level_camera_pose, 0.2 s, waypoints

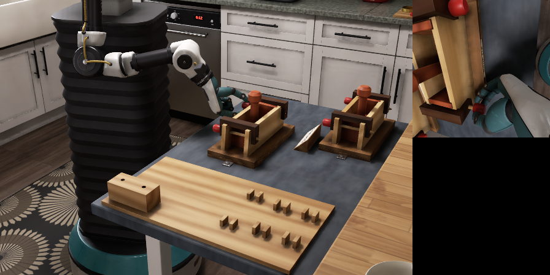R 107 570 1393, 96 24 14, -20 94 -27, 14, tips 15 31 124, 24 60 125, 6 60 125, -10 43 56, -22 42 51. Base. Camera 638, -1 43 90, 100 1 0
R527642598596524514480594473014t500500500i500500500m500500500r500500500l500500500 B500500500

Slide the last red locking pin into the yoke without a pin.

R527642598596524514480594473000t499500500i500499500m500499500l501499501 B501500500
